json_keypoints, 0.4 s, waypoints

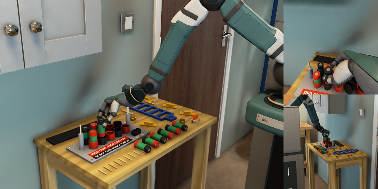R 375 -535 97, 59 -12 -80, -20 -98 0, 10, tips 15 29 124, 15 64 125, 7 44 63. Base. Camera 1113 300 628, -70 -61 -35, -66 75 2
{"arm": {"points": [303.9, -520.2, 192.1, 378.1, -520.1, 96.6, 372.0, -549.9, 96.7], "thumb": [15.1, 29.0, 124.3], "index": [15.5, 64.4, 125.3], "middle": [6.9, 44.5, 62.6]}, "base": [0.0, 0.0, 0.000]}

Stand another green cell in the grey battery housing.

{"arm": {"points": [303.7, -519.0, 172.1, 377.5, -524.3, 77.2, 373.3, -543.8, 77.1], "thumb": [16.2, 43.6, 120.2], "index": [17.5, 50.4, 121.2], "middle": [6.9, 44.5, 62.5]}, "base": [0.1, 0.0, 0.000]}
